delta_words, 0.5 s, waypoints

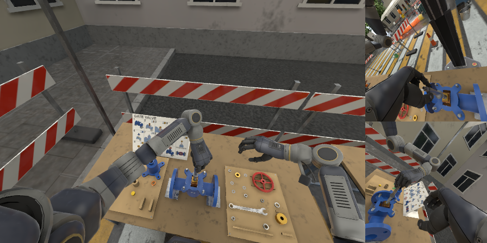R 270 517 320, -39 89 24, -75 -46 47, 40, tips 15 19 125, 21 74 126, 4 75 125, -12 75 122, -27 77 109. L 65 598 307, 0 100 0, -39 0 92, 7, tips 17 -31 125, 21 -61 126, 6 -45 62, -10 -43 56, -22 -42 51. Base. Camera 1641, 0 70 71, 100 0 0

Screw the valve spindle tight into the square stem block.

R left 1 tipaway 0 close 1t500500500i500500500m500500500r500500500l500500500 L left 2 away 1 ccw 56 open 6t498504499i495494499m500502510r500502506l500502505 B500500500
